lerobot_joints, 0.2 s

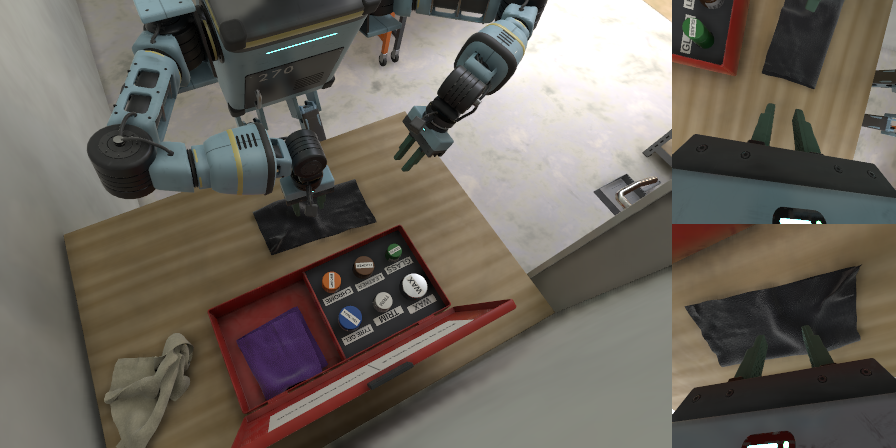R joints 123 32 -103 117 -90 78 89, 426 -108 895, 1 1 -100, -9 -100 -1, 50. L joints 128 50 -99 117 107 -64 -26, 446 132 970, -1 -42 -91, -100 0 1, 26. Torso joints 404. Base. Camera 838 -279 1690, -38 24 -89, 44 90 5
{"right_j1.pos": 123.3, "right_j2.pos": 32.5, "right_j3.pos": -103.3, "right_j4.pos": 116.5, "right_j5.pos": -90.0, "right_j6.pos": 78.1, "right_j7.pos": 88.5, "right_grip.pos": 45, "left_j1.pos": 127.6, "left_j2.pos": 50.1, "left_j3.pos": -98.7, "left_j4.pos": 117.1, "left_j5.pos": 107.2, "left_j6.pos": -64.1, "left_j7.pos": -26.5, "left_grip.pos": 24, "t1.pos": 404.2, "forward.pos": 0.0, "left.pos": 0.0, "turn_left.pos": 0.0}

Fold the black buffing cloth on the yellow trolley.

{"right_j1.pos": 122.4, "right_j2.pos": 30.0, "right_j3.pos": -104.7, "right_j4.pos": 116.0, "right_j5.pos": -91.3, "right_j6.pos": 76.6, "right_j7.pos": 90.6, "right_grip.pos": 45, "left_j1.pos": 129.6, "left_j2.pos": 54.3, "left_j3.pos": -99.0, "left_j4.pos": 119.8, "left_j5.pos": 109.2, "left_j6.pos": -65.5, "left_j7.pos": -28.0, "left_grip.pos": 24, "t1.pos": 405.2, "forward.pos": 0.0, "left.pos": -0.1, "turn_left.pos": 0.0}
